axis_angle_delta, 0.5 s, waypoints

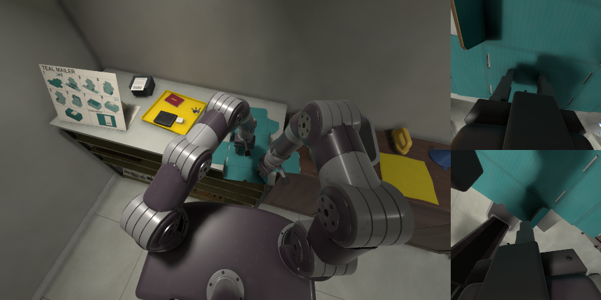R 352 -108 919, -1 11 -99, 72 -69 -8, 0. L 492 -8 865, 1 0 -100, 0 -100 0, 52. Base. Head 9 59. Camera 6 10 1669, 51 8 -86, 15 -99 0

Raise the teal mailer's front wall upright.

right position: -3.1 -2.6 -1.6; rotation: -0.09 -0.23 0.97 34.9
left position: 0.0 0.1 -0.9; rotation: 0.33 -0.94 -0.08 0.3
base: 0.0 0.0 0.0
